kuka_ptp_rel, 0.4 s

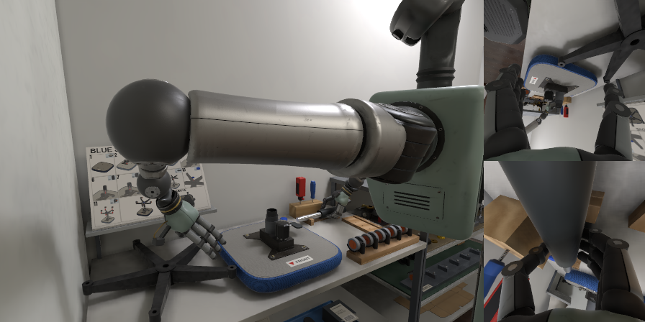R joints 67 66 -115 48 -10 42 -65, 577 -606 38, 50 36 -78, -86 29 -42, 44, tips 0 -32 145, 23 27 147, 0 30 147, -23 29 147. L joints 109 67 -122 102 -51 28 -42, 523 289 223, 7 -54 -84, 99 13 0, 126, tips 0 76 145, 23 -74 147, 0 -74 147, -23 -74 147. Torso joints 628. Base. Camera -57 690 568, 69 -70 -17, -71 -70 -2

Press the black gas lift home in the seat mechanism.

R: PTP_REL {A1 0.55, A2 0.31, A3 -0.18, A4 0.58, A5 -0.38, A6 -0.24, A7 -0.16}
R: GRIP(25.7)
R: SET_thumb({thumb_x 0.0, thumb_y 30.7, thumb_z -12.2})
R: SET_index({index_x 0.0, index_y -19.4, index_z -4.8})
R: SET_middle({middle_x 0.0, middle_y -15.5, middle_z -5.1})
R: SET_ring({ring_x 0.0, ring_y -15.3, ring_z -4.4})
L: PTP_REL {A1 0.01, A2 0.08, A3 0.00, A4 0.07, A5 0.00, A6 -0.03, A7 -0.03}
